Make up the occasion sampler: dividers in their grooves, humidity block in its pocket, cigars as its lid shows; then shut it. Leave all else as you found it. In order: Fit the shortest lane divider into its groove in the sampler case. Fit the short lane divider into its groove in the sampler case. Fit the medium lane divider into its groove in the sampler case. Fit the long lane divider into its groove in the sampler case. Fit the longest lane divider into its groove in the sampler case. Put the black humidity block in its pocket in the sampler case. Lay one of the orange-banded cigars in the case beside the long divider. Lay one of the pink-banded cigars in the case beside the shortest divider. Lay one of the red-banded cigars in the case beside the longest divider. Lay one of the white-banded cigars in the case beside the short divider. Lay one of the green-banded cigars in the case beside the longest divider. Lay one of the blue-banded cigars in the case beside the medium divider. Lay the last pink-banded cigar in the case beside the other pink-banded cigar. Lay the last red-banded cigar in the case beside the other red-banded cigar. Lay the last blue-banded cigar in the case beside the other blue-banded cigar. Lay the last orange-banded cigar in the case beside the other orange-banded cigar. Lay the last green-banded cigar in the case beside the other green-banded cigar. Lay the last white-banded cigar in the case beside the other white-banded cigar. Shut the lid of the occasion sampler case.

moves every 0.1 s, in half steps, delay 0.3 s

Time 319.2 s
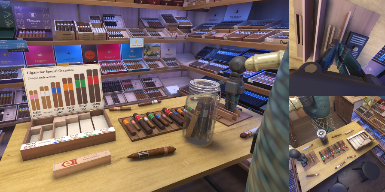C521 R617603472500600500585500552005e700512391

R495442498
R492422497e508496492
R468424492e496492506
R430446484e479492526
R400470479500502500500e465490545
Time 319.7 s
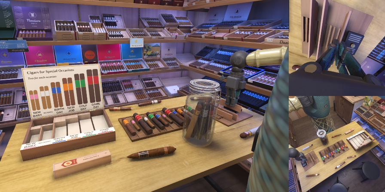C521 R617592472500600500585500552005e701512389

R389488477
R388498475500502500500
R387500474501502502500
R388502475501504502500
R389502477
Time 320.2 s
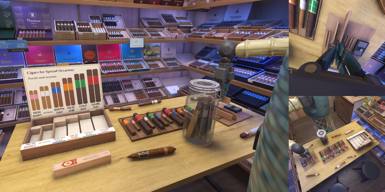C521 R593585467500600500586500551005e691508401

R389502479501502502500
R389502479e435494551
R392504480501502502500e429496549
R395506481e427498548
R397504482501502502500e422494546
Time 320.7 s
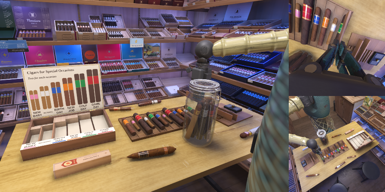C521 R562584460500600501587500549005e672505416

R399504482501502502500
R393500478503502501500
R388496471503502501500
R387496467503502501500
R389498468
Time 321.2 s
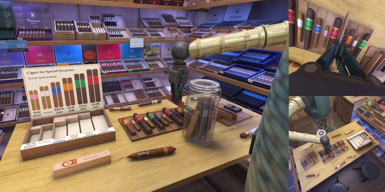C521 R534586454499600502588500547005e649503429

R394500469501502502500e407498526
R397500467501504502500e407506522
R395500462
R393498458503502501500
R395500457
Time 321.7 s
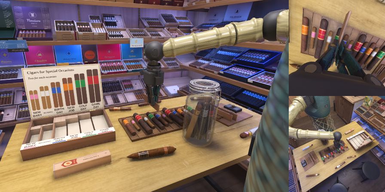C521 R507585446499600503589500546005e627501436

R396500459501502502500
R395500457501502502500e399506501
R395500457501502502500e399506497
R397500456501502502500e399504492
R395498457503502503500e400502488
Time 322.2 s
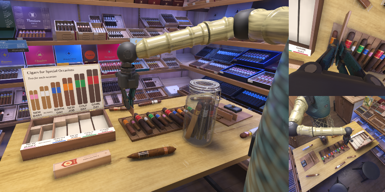C521 R476585434499600504590500544005e594501439

R397500456503502503500e400504483
R397500456501502502500e400504479
R395500457501502502500e400508475
R395498457503502501500e398508469
R400504457503502501500
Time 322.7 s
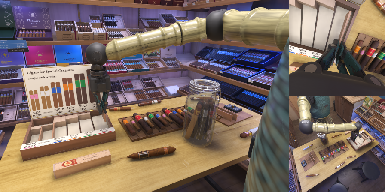C521 R448586422498600505591500542005e566502435

R403504460501502502500
R421514468501502502500
R450526480
R476526490
R492514497501500502500
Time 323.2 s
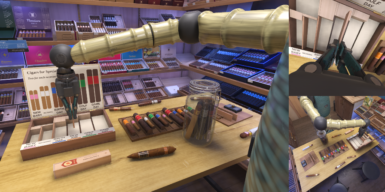C521 R424587412498600505592500540005e544504427

hold
hold
hold
hold
R503500501
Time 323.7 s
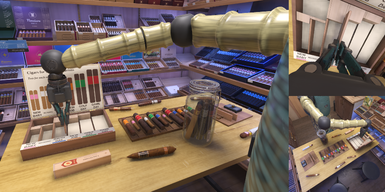C521 R419591409497600506592500540005e537507423

R505500502
R508500503
hold
R503500501
hold
hold
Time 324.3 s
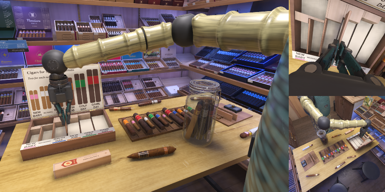C521 R420591410497600506592500540005e538507424

R499502498
R498506496
R498508496
R500506496
R501506497
R501506497
R501508497
